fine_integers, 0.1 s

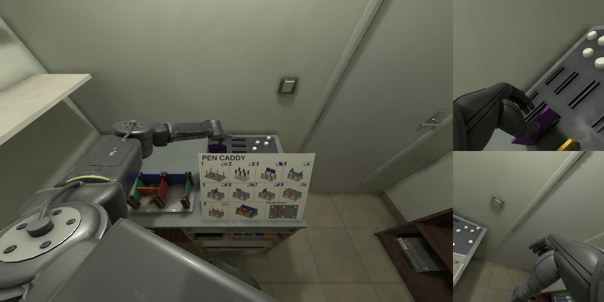R 525 -265 567, 0 0 -100, 100 0 0, 81, tips 13 -10 103, 18 89 104, 3 90 105, -11 90 102, -24 88 86. L 643 284 91, 1 0 -100, -94 -33 -1, 20, tips 12 -23 104, 20 -56 105, 5 -56 105, -8 -34 56, -18 -33 50. Base. Head 23 49. Camera 126 31 680, 61 26 -75, 39 -92 0
52504,-26517,56743,-22208,-22205,20,8060,1255,-1036,10329,1774,8899,10427,331,8962,10528,-1054,8990,10218,-2358,8787,8574,64300,28362,9141,-25581,18172,-156,2046,1244,-2272,10446,1953,-5579,10529,518,-5575,10528,-835,-3360,5583,-1827,-3293,5044,0,0,0,3997,8504

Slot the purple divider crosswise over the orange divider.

52531,-26540,56726,-22214,-22211,34,8060,1252,-1034,10330,1776,8898,10428,330,8961,10529,-1056,8989,10218,-2359,8786,8575,64344,28319,8755,-25574,18172,-154,2049,1280,-2359,10424,1952,-5598,10533,516,-5594,10535,-838,-3369,5610,-1801,-3214,4998,-3,-3,1,3998,8504
